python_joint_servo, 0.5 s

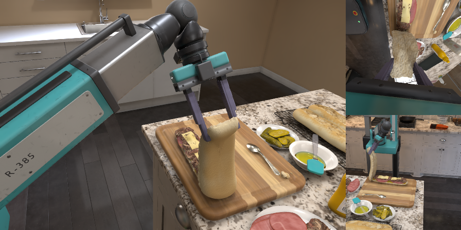R joints -21 113 116 -35 -109 -74, 650 72 1195, 20 -50 -84, 96 -8 27, 64. Torso joints 648. Camera 346 -310 1523, 36 77 -53, 92 -40 4
arm.servo_j([-0.361, 1.979, 0.116, -0.606, -1.900, -1.284])
arm.gripper.move(0.064)
torso.move(0.648)

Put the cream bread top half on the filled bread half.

arm.servo_j([-0.445, 1.962, 0.175, -0.439, -1.929, -1.170])
